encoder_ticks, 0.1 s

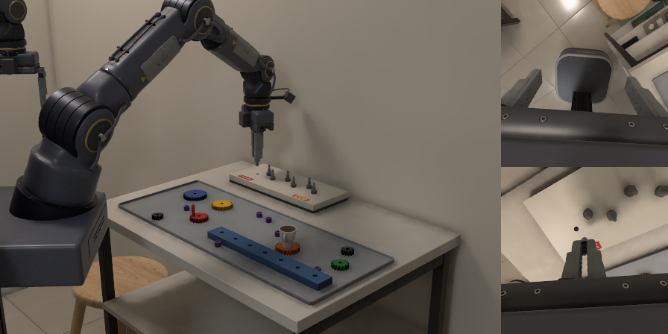R joints 33 46 -9 62 -10 61 35, 489 -559 86, 0 1 -100, -94 -34 0, 7. L joints -34 33 -6 91 -16 67 37, 445 27 242, 0 0 -100, 0 -100 0, 110. Torso joints 538. Base. Camera -1173 -498 615, 95 -2 -32, -3 -100 -1
2421,2569,1941,2751,1936,2738,2451,7,1657,2427,1981,3084,1871,2805,2467,110,538,0,0,2048

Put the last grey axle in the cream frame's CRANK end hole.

2417,2595,1942,2708,1938,2753,2455,0,1657,2427,1982,3084,1871,2805,2467,110,538,0,0,2048
